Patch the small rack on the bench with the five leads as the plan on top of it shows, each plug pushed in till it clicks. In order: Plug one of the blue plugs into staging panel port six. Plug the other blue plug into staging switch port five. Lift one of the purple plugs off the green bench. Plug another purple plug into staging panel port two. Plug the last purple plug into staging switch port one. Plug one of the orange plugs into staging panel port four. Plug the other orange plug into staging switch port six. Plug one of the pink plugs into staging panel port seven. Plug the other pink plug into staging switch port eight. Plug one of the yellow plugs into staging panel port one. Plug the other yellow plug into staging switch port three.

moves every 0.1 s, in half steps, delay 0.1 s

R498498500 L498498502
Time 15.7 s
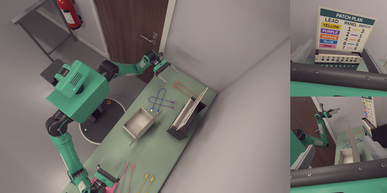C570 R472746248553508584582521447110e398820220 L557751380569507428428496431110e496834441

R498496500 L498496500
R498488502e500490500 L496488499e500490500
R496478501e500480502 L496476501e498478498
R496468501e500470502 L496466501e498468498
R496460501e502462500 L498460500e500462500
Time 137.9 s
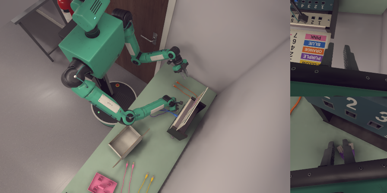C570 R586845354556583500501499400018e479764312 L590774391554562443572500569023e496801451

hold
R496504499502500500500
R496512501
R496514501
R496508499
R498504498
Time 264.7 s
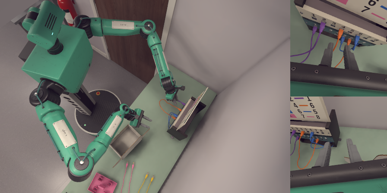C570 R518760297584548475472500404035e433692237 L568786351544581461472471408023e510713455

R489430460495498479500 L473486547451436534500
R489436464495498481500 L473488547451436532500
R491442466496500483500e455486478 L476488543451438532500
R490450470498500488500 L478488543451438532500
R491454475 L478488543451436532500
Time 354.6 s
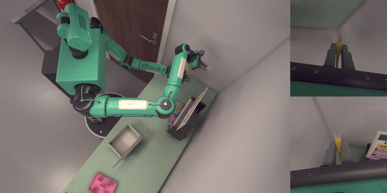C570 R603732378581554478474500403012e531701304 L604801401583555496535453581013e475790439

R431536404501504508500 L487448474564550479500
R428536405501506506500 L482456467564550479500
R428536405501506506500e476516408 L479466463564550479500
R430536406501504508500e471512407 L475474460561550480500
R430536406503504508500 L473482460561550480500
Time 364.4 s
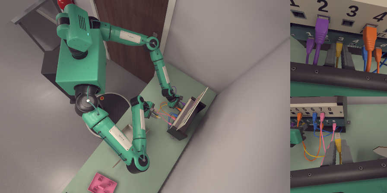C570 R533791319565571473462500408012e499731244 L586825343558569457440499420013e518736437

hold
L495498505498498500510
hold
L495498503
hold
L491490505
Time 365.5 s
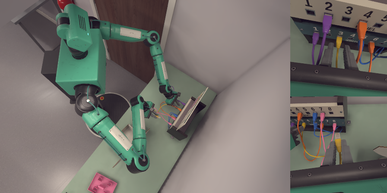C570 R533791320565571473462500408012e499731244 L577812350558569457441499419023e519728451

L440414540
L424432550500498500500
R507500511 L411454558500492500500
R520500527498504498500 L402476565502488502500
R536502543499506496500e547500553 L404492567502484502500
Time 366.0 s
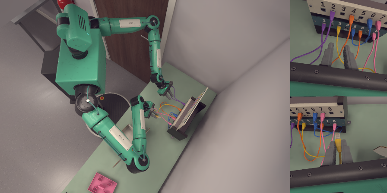C570 R535791321565571473462500408012e501732247 L559796362560569459444499417023e516720471

R549504557497508494500e572476579 L408498566500482502500
R554504562495510491500e582458596 L413498561500484502500
R554504562495512491500e576452604 L417498557502484500500
R552502560497512492500e564452606 L422498552502484500529
R549502555497512494500e551458600 L429498547502486502500
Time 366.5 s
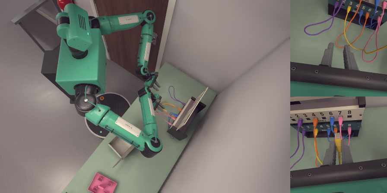C570 R551793338568564463452500412012e521722272 L534795381565570470459499409030e510725484

R549502553495512493500e541466599 L434498541500488500500
R547504553495510491500e529484585 L440498538500490500500
R545502551497508492500e518498571 L449498535502492500500
R540504548499508494500e516490573 L456498528502494500500
R540504546499508496500e514488575 L459498523500496500500
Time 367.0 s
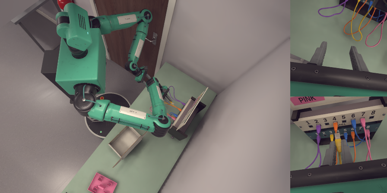C570 R563794351568558455444500417012e529717296 L520795391567570476467499406052e505730490

R538500544497506495500e508500562 L465498521500496500500
R537502541e503508549 L474498515
R535504537500500498500e502508545 L489498505
R534508533e500510540
R530514528e498520532
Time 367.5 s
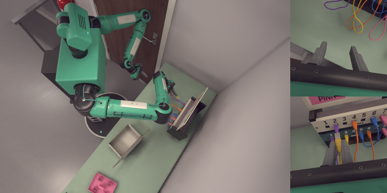C570 R575795362567555451441500419012e531718310 L514795395568570477469499405052e503731492

R525520524e496524528
R518526513e496522526
R514528504
R511530495
R509528491
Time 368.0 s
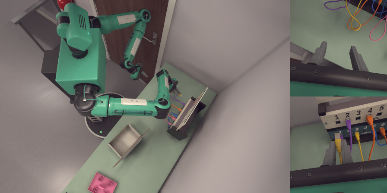C570 R581803366567555451441500419012e530724315 L514795395568570477469499405052e503731492

R512520488
R514512486
R516506486
R512500489
hold
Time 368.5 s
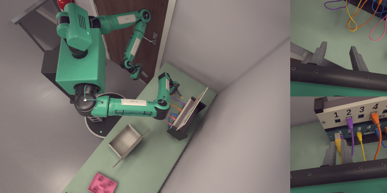C570 R585807363568555451441500419012e529726314 L514795395568570477469499405052e503731492

hold
hold
hold
R498498498
R499498496 L499500496
hold
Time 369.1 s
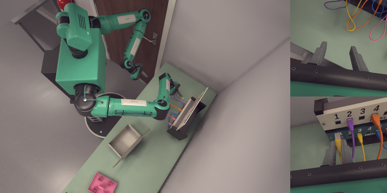C570 R585807363568555451441500419012e529726314 L514795395568570477469499405052e503731492

hold
hold
R505498491501510496500
R512498484501516494500
R517498482499518494500
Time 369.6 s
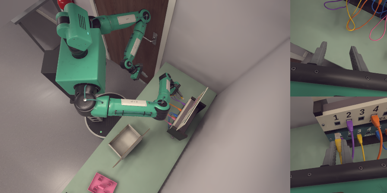C570 R587807362566554448438501422012e529727315 L514795395568570477469499405052e503731492

R517496480499518494500
R515496482
R514498486
R507498491 L496498497
R501498496
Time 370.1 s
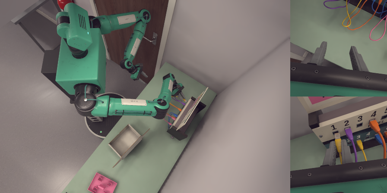C570 R591807358562552442430503428012e529728316 L514795395568570477469499405052e503731492

hold
hold
hold
R500498498
hold
R502502500
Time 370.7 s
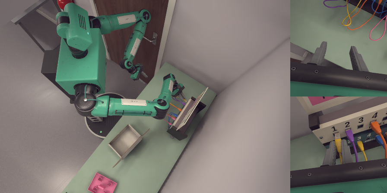C570 R592807357563552442431503428012e529728316 L514795395568570477469499405052e503731492

R502504502
R502502502
R502504502
hold
R500498502502498500500
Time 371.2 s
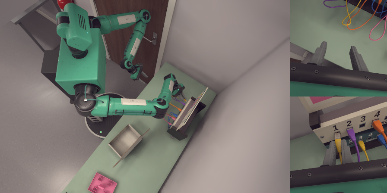C570 R592808358562552441430503429012e528729317 L514795394568570477469499405052e503731492

R502498500503496505500
R502496498505494507500
R503492494507490511500
R503490494510486517500
R501488492513484520500
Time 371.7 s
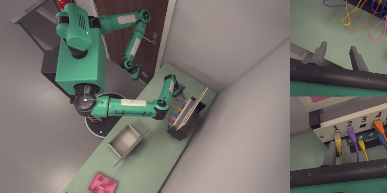C570 R592807358560561448435500424012e529726311 L514795395568570477469499405052e503731492

R503486490514484518500
R503488492509490511500
R503492494
hold
hold
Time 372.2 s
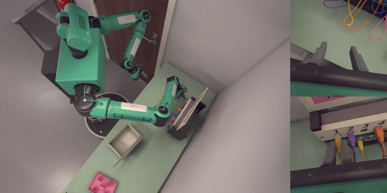C570 R593806357557570457441499420012e529723304 L514795395568570477469499405052e503731492

hold
hold
hold
hold
hold
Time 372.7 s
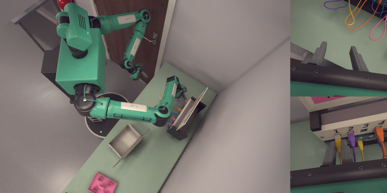C570 R593806357557570457441499420012e529723304 L514795395568570477469499405052e503731492

hold
R507494491
R512494486
R514494484
R517494482
R521494481
R523496479
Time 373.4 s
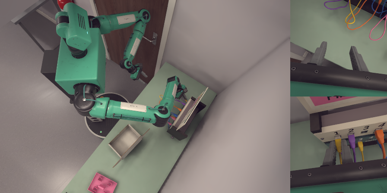C570 R594806356557571458441499419012e529723303 L513795395568570477469499405052e503731492

hold
hold
R508496489
R501498494
R496498497
hold
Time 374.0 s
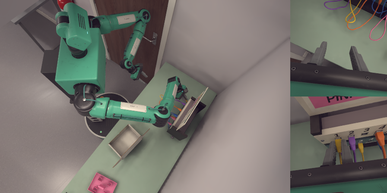C570 R594806355558570457441500419012e529723303 L514795394568570477469499405052e503731492

hold
R497498495500502500511
hold
hold
hold
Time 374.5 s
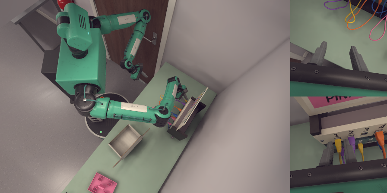C570 R594806355558569457440500420023e529723303 L514795394568570477469499405052e503731492

R496494501e501494506 L499498496500500500496
R484480510e503486506 L505492478
R471462518 L512486459500504500500
R463450521 L519482438500506500500
R460440525 L523480422500508500500
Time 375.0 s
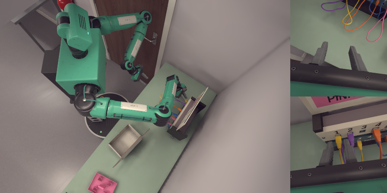C570 R590801358558569457440500420023e530718304 L516793388567570476467499406048e508731485

R465440521 L521482406500510500500e543488423
R471440516 L521482396500514500500
R480444511 L514488387500516500500
R487448508 L504496383500516500500
R492456503 L490506384500516500500
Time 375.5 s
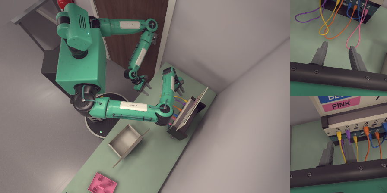C570 R583785364558569457440500420023e531710303 L521789361563571469456499410048e517730460

R496462501 L478516386500518500500
R496478499 L466526392500518498500
L459532403500516498500
L451538414500516500500
L450540424500514500500
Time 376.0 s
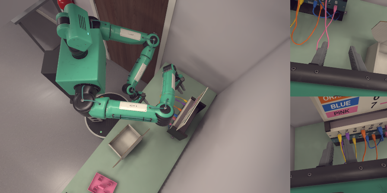C570 R582779364557570457440500420023e531708302 L513796331558571460443500418048e518737433

L449542432498512500500
L450540441498512500500
L450538451500510500500
L453538457500508500500
L457534462500508500500e476536468
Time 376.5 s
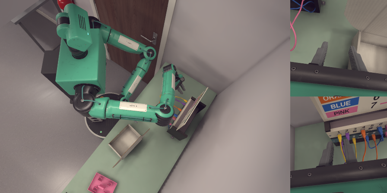C570 R582779364557569457440500420023e531708302 L499807314553571454434500424048e512746417

L458530468500506500500e468556483
L461526472500504500500e460566494
L467524477e462560497
L472520480498502500500e471540494
R498498502 L478516483e475534494
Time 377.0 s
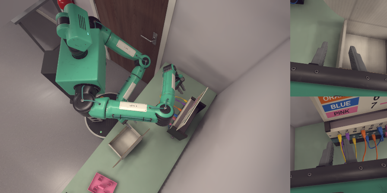C570 R582779364557569457440500420023e531708302 L489816305551571451431500427048e502761413

L487508492e484522500
hold
hold
hold
hold
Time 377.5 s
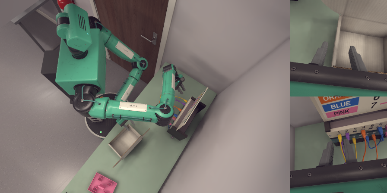C570 R582779364557570457440500420023e531708302 L488818304551571451431500427048e500764413

hold
R497498504
L497498504
hold
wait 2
Le491516509
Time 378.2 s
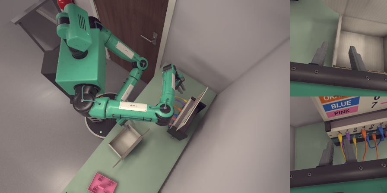C570 R582779364557569457440500420023e531708303 L487818304551571451431500427048e500764413

Le471542522
Le456560528
L496498501e448562527
Le444560525
Le441556520
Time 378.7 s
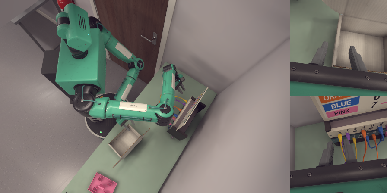C570 R582779364557569457440500420023e531708303 L487817304551571451431500427048e488779419

L498498500e435554517
Le432552513
Le430546508
Le445534506
hold
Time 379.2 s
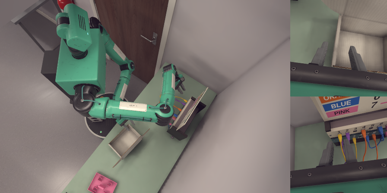C570 R582779364557569457440500420023e531708303 L487818304551571451431500427048e470792422

R498498502
hold
hold
hold
L504508499
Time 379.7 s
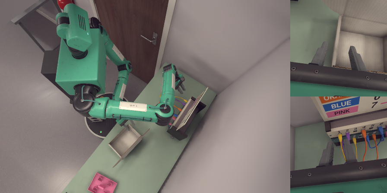C570 R582779364557570457440500420023e531708303 L488818304551571451431500427048e470792422

L513520494
L513524494
L511522495
L506522497
L505522497
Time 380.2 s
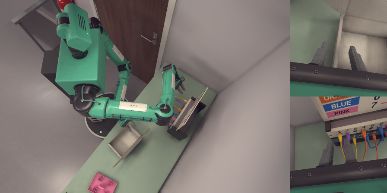C570 R582779364557570457440500420023e531708303 L491824303551571451431500427048e470792422

L503520496
L502518498
L502516498
L500512498
L498506500
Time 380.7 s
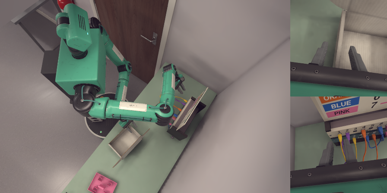C570 R582779364557569457440500420023e531708303 L492829302551571451431500427048e469792421

L498502502
hold
L498498502500500500497
hold
hold
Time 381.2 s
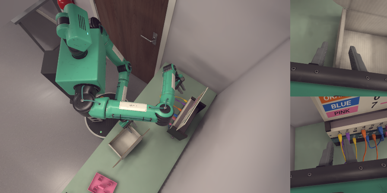C570 R582779364557569457440500420023e531708303 L492830302551571451431500427045e469792421

L498498502500500500497
hold
L500498502500500500497
hold
L498498500500500500497
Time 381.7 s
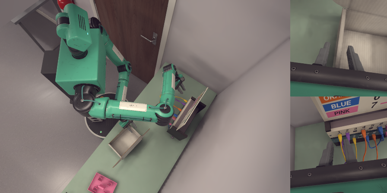C570 R582779364557569457440500420023e531708303 L492830302551571451431500427039e469792421

hold
L498498502500500500497
hold
L498498502500500498497
hold
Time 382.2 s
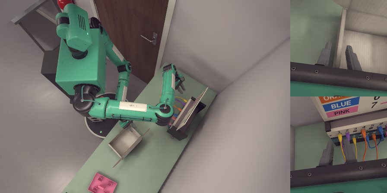C570 R582779364557569457440500420023e531708303 L492830302551571452431500427030e469792421

L498498502500500500497
hold
L498498502500500500497
hold
L498498500500500500497
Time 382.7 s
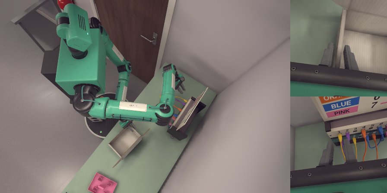C570 R582779364557569457440500420023e531708303 L492830302551571452431500427024e469792421

hold
L498498502498500500497
hold
L498500502500500500497
hold
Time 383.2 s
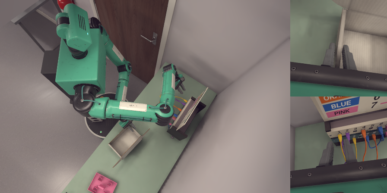C570 R582779364557569457440500420023e531708303 L492830302551571451431500427015e469792421

L498498500500500500497
hold
L498498502500500500497
hold
hold
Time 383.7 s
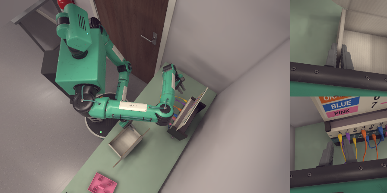C570 R582779364557569457440500420023e531708303 L492830302551571451431500427010e469792421

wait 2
L507498511500500498500
L515498522
L525500536
L534500549e513498548
L540500560
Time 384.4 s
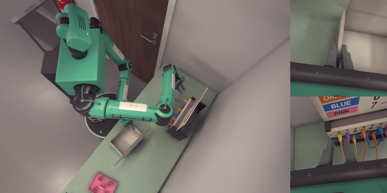C570 R582779364557570457440500420023e531708303 L498830308551571451431500427010e472792428

L543498567
L547498569
L547500567
L542500560
L535500553
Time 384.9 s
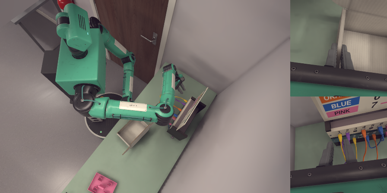C570 R582779364557569457440500420023e531708303 L510830325552570451431500428010e478788446

L525498540
L517498527500500500520
L507498511
hold
hold
